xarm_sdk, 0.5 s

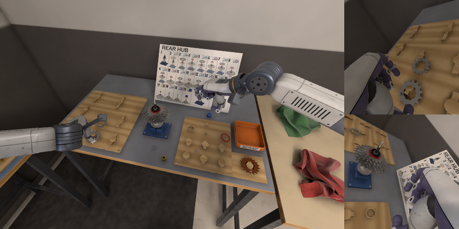R 590 -2 198, 11 18 -98, 48 85 21, 30, tips 16 16 107, 16 78 108, 6 43 74, -10 40 66, -22 39 60. L 457 444 70, 27 5 -96, -64 -74 -22, 38, tips 15 -10 114, 15 -83 116, 6 -44 74, -10 -40 66, -21 -39 60. Base. Head 13 45. Camera 128 19 596, 68 16 -71, 23 -97 0
right.set_servo_cartesian([589.5, -1.5, 198.4, 167.9, 0.1, 150.3])
right.set_gripper_position(263)
right.move_thumb(15.9, 15.8, 107.1)
right.move_index(16.1, 78.0, 108.0)
right.move_middle(6.2, 43.1, 73.7)
right.move_ring(-9.8, 40.5, 66.2)
right.move_little(-21.5, 39.3, 59.5)
left.set_servo_cartesian([457.4, 443.7, 69.6, -167.2, -9.9, -43.1])
left.set_gripper_position(339)
left.move_thumb(15.4, -10.4, 114.3)
left.move_index(15.1, -83.5, 115.6)
left.move_middle(6.4, -43.8, 74.1)
left.move_ring(-9.7, -40.4, 66.3)
left.move_little(-21.1, -39.0, 59.7)
base.move(0.0, 0.0, 0.0)
head.move(13.1, 45.4)

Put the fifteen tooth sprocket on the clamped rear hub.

right.set_servo_cartesian([590.1, -2.0, 198.0, 167.9, 0.1, 150.3])
right.set_gripper_position(264)
right.move_thumb(16.0, 15.7, 107.1)
right.move_index(16.1, 78.1, 108.0)
right.move_middle(6.2, 43.7, 72.9)
right.move_ring(-9.9, 40.5, 66.3)
right.move_little(-21.0, 39.4, 59.0)
left.set_servo_cartesian([464.5, 458.7, 42.5, -167.9, -10.5, -51.6])
left.move_thumb(15.4, -10.3, 114.3)
left.move_index(15.1, -83.4, 115.7)
left.move_middle(6.4, -43.8, 73.7)
left.move_ring(-9.7, -40.5, 66.4)
left.move_little(-20.8, -38.9, 59.6)
